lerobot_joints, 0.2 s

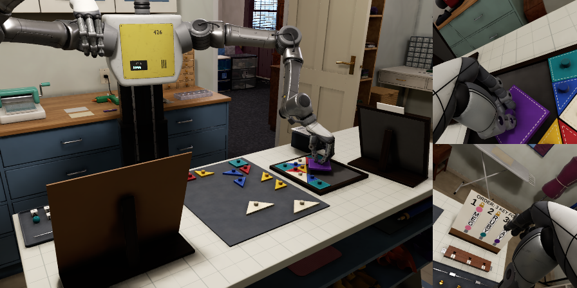R joints 72 72 -29 115 -102 102 -126, 531 -238 1318, 0 0 -100, 100 0 0, 104, tips 9 -10 133, 25 112 135, 7 113 135, -11 113 131. L joints 52 81 -98 100 22 -43 114, 589 545 877, 0 0 -100, -82 -58 -1, 6, tips 16 -37 135, 26 -60 136, 7 -58 135, -11 -46 60. Torso joints 826. Base. Camera 1603 -327 1423, -86 37 -35, 39 92 0
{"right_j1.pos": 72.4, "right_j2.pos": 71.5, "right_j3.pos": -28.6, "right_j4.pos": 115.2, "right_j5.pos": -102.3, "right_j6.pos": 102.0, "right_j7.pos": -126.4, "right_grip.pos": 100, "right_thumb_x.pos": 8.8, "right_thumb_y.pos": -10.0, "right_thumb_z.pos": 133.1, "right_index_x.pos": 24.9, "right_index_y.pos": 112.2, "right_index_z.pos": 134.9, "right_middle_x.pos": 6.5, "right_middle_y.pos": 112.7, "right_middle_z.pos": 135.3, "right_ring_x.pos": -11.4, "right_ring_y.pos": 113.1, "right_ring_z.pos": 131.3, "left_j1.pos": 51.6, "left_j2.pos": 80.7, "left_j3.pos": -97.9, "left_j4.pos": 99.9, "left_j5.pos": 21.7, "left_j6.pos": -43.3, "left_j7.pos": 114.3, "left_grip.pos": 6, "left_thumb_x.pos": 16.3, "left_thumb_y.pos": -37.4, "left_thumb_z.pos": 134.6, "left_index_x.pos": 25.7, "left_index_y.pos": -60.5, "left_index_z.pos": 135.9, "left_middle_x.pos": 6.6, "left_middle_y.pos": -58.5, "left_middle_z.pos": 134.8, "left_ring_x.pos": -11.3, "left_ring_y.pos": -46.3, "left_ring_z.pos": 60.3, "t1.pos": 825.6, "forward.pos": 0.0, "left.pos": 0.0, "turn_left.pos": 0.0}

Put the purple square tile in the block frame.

{"right_j1.pos": 72.4, "right_j2.pos": 71.5, "right_j3.pos": -28.6, "right_j4.pos": 115.2, "right_j5.pos": -102.3, "right_j6.pos": 102.0, "right_j7.pos": -126.4, "right_grip.pos": 100, "right_thumb_x.pos": 8.8, "right_thumb_y.pos": -9.9, "right_thumb_z.pos": 133.1, "right_index_x.pos": 24.9, "right_index_y.pos": 112.2, "right_index_z.pos": 134.9, "right_middle_x.pos": 6.5, "right_middle_y.pos": 112.7, "right_middle_z.pos": 135.4, "right_ring_x.pos": -11.4, "right_ring_y.pos": 113.1, "right_ring_z.pos": 131.4, "left_j1.pos": 51.6, "left_j2.pos": 80.6, "left_j3.pos": -97.9, "left_j4.pos": 99.9, "left_j5.pos": 21.7, "left_j6.pos": -43.3, "left_j7.pos": 114.3, "left_grip.pos": 0, "left_thumb_x.pos": 14.3, "left_thumb_y.pos": -45.3, "left_thumb_z.pos": 132.0, "left_index_x.pos": 24.4, "left_index_y.pos": -55.1, "left_index_z.pos": 133.9, "left_middle_x.pos": 6.1, "left_middle_y.pos": -56.0, "left_middle_z.pos": 133.2, "left_ring_x.pos": -11.2, "left_ring_y.pos": -45.5, "left_ring_z.pos": 61.0, "t1.pos": 825.6, "forward.pos": 0.0, "left.pos": 0.0, "turn_left.pos": 0.0}
